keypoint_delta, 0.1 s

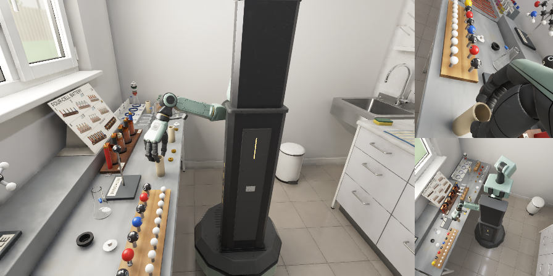R -218 521 878, 0 100 0, -44 0 -90, 32, tips 20 32 148, 31 82 150, 8 83 149, -13 50 70. Base. Camera 627, 0 44 90, 100 -1 0

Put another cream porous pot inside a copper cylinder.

R498497501494499486507499513t502518495i499490498m500490497r500501498 B500500500
